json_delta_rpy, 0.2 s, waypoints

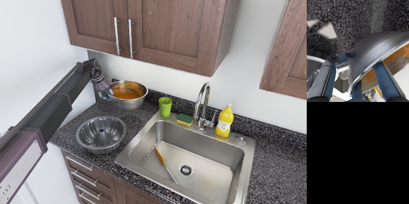R 912 282 1062, 29 -23 -93, 74 -56 37, 1, tips 0 -16 147, 5 0 144, -4 -2 145. Camera 92 -447 1759, 73 39 -56, 48 -88 1

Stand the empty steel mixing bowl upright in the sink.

{"arm": {"position": {"x": -20.1, "y": 0.0, "z": 4.0}, "rotation": {"roll": -1.2, "pitch": -1.6, "yaw": 0.0}, "grip": 0.20, "thumb": {"thumb_x": 0.0, "thumb_y": 27.6, "thumb_z": -17.2}, "index": {"index_x": -28.5, "index_y": -13.2, "index_z": -25.6}, "middle": {"middle_x": 29.4, "middle_y": -12.8, "middle_z": -26.7}}}
